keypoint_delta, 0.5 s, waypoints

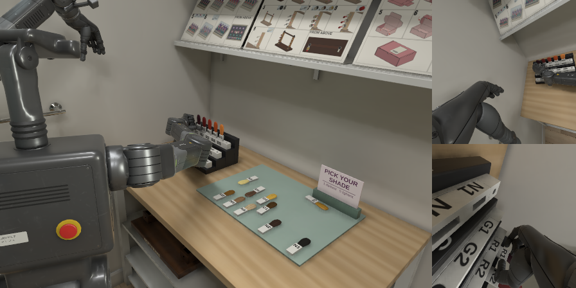R -69 522 1444, 82 21 53, -55 5 83, 16, tips 17 25 106, 18 68 108, 7 43 68, -10 42 58, -22 41 53. L -422 142 1094, 1 100 8, -20 8 -98, 96, tips 15 12 123, 21 -106 124, 4 -106 125, -13 -107 122, -28 -104 102. Base. Camera 650, 1 39 92, 100 -3 0

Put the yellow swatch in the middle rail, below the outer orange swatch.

R498500498503500496497500504t500500500i499501500m500500506r500498507l501499506 L500500500 B500500500
